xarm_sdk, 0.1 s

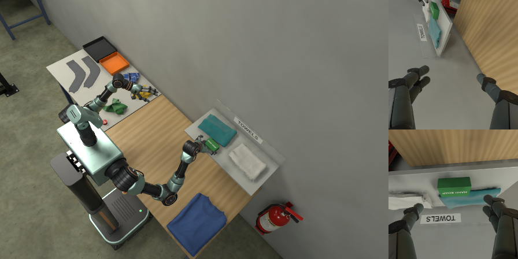R 597 -323 495, 69 -1 -72, 2 100 0, 115, tips 0 -67 145, 12 65 147, -12 65 147. L 554 166 520, 57 -63 -53, -36 39 -85, 90, tips 0 54 145, 12 -53 147, -12 -53 147. Base. Camera -83 -699 1944, 41 30 -86, 72 -69 10
right.set_servo_cartesian([596.7, -323.4, 494.6, 179.9, 43.7, 178.9])
right.set_gripper_position(773)
right.move_thumb(0.0, -66.6, 145.3)
right.move_index(11.5, 64.9, 146.5)
right.move_middle(-11.5, 65.4, 146.7)
left.set_servo_cartesian([553.8, 165.8, 519.6, -121.9, -0.2, -138.0])
left.set_gripper_position(606)
left.move_thumb(0.0, 54.2, 145.4)
left.move_index(11.5, -53.1, 146.7)
left.move_middle(-11.5, -52.7, 146.9)
base.move(0.0, 0.0, 0.0)

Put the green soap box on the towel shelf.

right.set_servo_cartesian([575.3, -334.4, 526.7, 179.6, 41.8, 177.5])
right.set_gripper_position(778)
right.move_thumb(0.0, -66.5, 145.3)
right.move_index(11.5, 65.2, 146.4)
right.move_middle(-11.5, 65.9, 146.6)
left.set_servo_cartesian([553.9, 165.7, 519.6, -121.8, -0.2, -138.0])
left.set_gripper_position(607)
left.move_thumb(0.0, 53.9, 145.4)
left.move_index(11.5, -53.4, 146.7)
left.move_middle(-11.5, -53.5, 146.5)
base.move(0.1, 0.0, 0.0)
